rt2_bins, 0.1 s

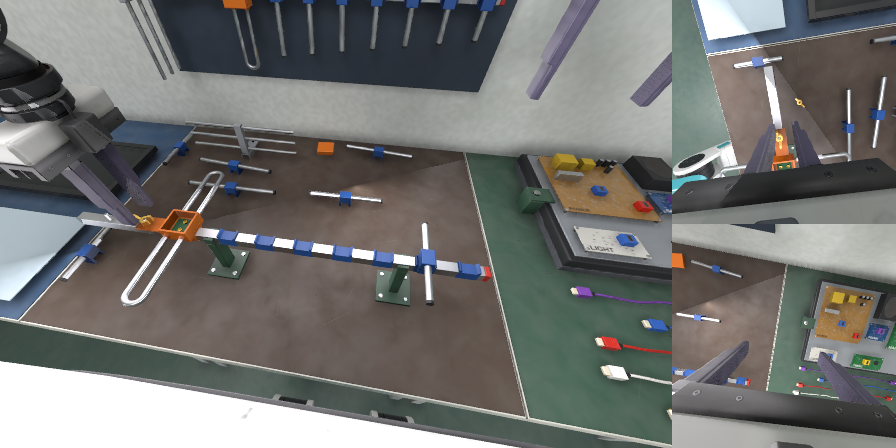R 549 -285 273, 0 0 -100, 0 -100 0, 128. L 375 373 124, 0 0 -100, 100 -2 0, 30. Base. Head 8 52. Camera 144 10 435, 61 9 -78, 14 -99 0

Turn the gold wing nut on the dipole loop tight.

0 128 128 128 128 128 128 0 133 126 128 128 128 128 196 128 128 128 128 128
